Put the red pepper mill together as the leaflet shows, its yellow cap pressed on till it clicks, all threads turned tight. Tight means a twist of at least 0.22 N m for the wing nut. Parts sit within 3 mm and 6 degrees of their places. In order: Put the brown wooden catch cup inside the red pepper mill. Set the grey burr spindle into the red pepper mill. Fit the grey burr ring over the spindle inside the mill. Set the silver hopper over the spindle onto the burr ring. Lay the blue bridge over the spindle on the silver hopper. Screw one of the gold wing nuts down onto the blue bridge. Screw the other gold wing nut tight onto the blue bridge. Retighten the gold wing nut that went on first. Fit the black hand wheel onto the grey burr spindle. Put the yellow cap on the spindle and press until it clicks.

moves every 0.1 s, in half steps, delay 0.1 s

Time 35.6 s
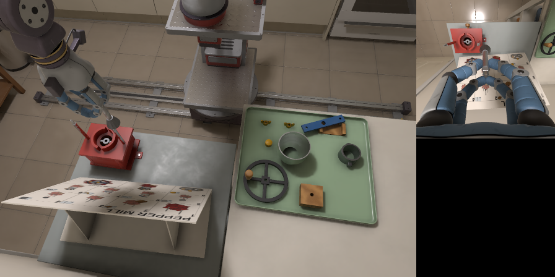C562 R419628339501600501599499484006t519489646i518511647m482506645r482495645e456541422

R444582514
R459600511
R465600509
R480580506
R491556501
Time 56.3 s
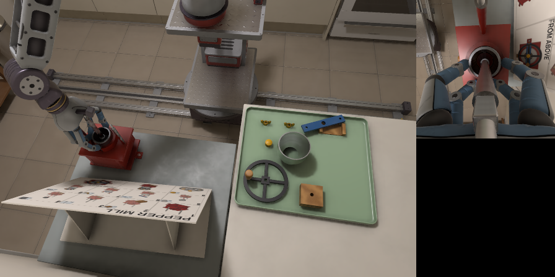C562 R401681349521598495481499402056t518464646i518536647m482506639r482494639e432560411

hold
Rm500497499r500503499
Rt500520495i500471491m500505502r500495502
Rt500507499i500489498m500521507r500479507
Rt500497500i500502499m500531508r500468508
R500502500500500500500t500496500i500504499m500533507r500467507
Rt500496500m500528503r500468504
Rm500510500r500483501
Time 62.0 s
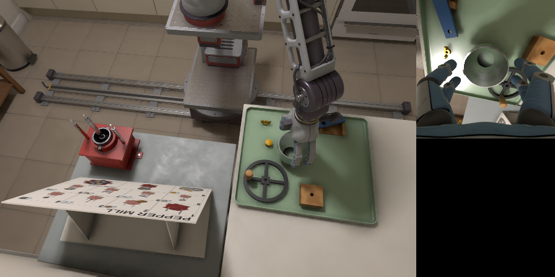C562 R546691341500600500515500401103t518440647i518559647m482560647r482440647e517561401

R500516500
hold
hold
Rt500503500i500498500m500499500r500501500
Rt500507500i500495500m500496500r500505500
Rt500510500i500492500m500492500r500508500
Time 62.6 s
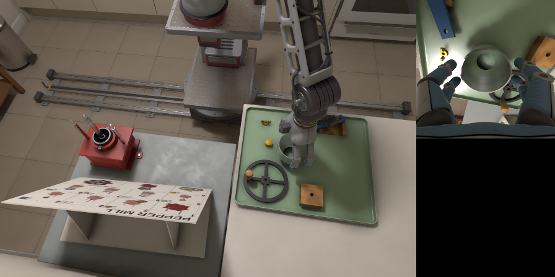C562 R546693341500600500515500401101t518442647i518559647m482559647r482441647e517562400

Rt500510500i500490500m500490500r500511500
Rt500507500i500489500m500489500r500511500
Rt500505500i500495500m500490500r500505500
Rt500492500i500501500m500496500r500505500
Rt500497500i500494500m500496500r500505500
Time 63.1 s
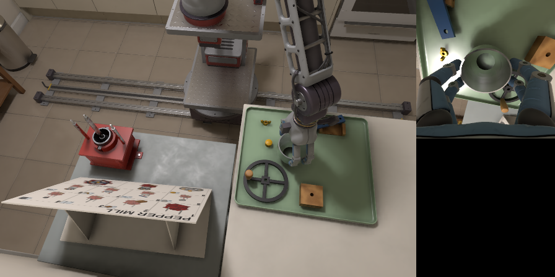C562 R546693341500600500515500401083t518451647i518550647m482548647r482452647e517562400

Rt500506500i500484499m500486499r500516499
Rt500517500i500473498m500475497r500526497
Rt500517499i500472497m500474496r500529496
Rr500529496
Rm500476497
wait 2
R500492500
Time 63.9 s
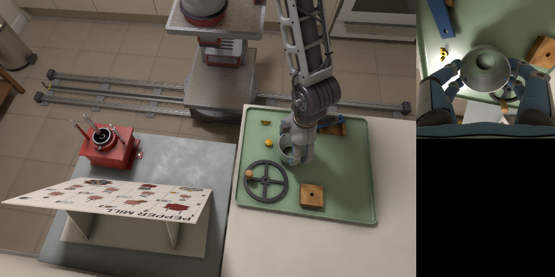C562 R546693341500600500515500401079t519451647i518546646m482544647r482453647e517562400

R497484499
R488466501
R471452500500502500500
R439446503500508500500
R409452504500512500500
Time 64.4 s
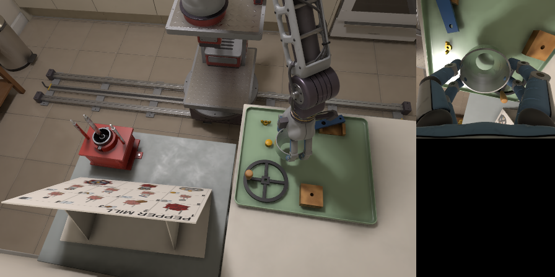C562 R540685341500600500512500401079t519451647i518546647m482544647r482453647e512556404

R395454506500512500500
R392454506501512502500
R392454506501512502500
R392456506501512502500
R392456506501512502500
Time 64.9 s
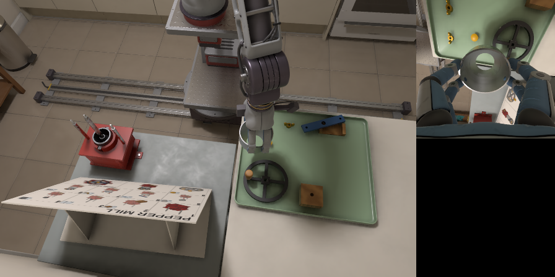C562 R512673343500600500501500400079t519451647i518546647m482544647r482453647e496545411

R394454504500514500500
R394454504500514500500
R394454507501512502500
R392454506501512502500
R392454506501512502500
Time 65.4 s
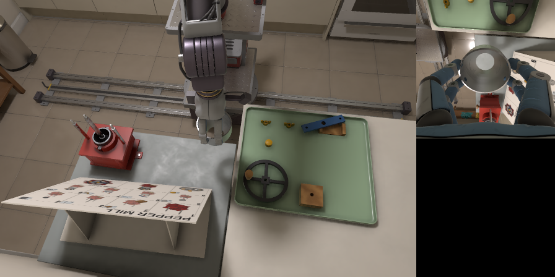C562 R484661344500600501490501401079t519451647i518546647m482544647r482453647e482539418

R394454504501512502500
R395456506501512502500
R392454506498514501500
R392454506498514501500
R394454504501512502500
